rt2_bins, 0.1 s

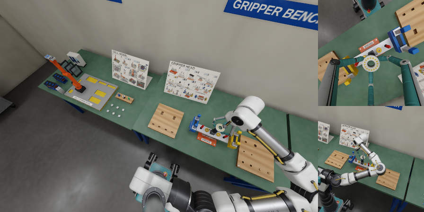R 492 -246 225, 0 0 -100, 86 50 0, 51, tips 0 -31 199, 27 16 199, -28 16 199. Base. Camera 114 18 972, 43 20 -88, 41 -91 -1

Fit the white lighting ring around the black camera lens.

0 128 128 123 128 128 128 202 128 128 128 128 128 128 128 128 128 128 128 128
